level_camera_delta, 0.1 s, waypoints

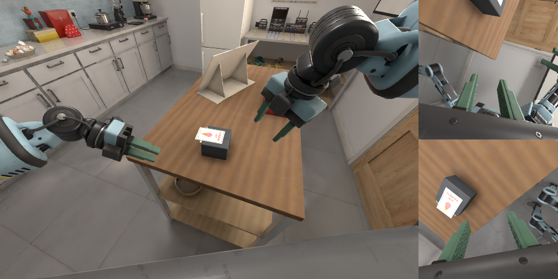R 152 263 299, -17 97 19, 57 26 -78, 60. L -160 346 275, 87 50 -4, 50 -87 -2, 32. Base. Head -7 46. Camera 534, 0 72 69, 100 0 0

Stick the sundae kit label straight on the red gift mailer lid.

R500500501500500500500 L500500501499499500500 B532561440 E498498
